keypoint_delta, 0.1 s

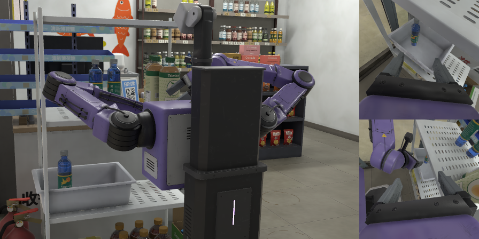R -20 215 1606, -79 62 3, -23 -33 91, 94. L -227 385 1594, -65 61 46, 58 0 82, 76. Camera 694, 0 18 98, 100 -2 0

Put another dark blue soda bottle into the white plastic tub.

R500500500 L516433495530513503513513517
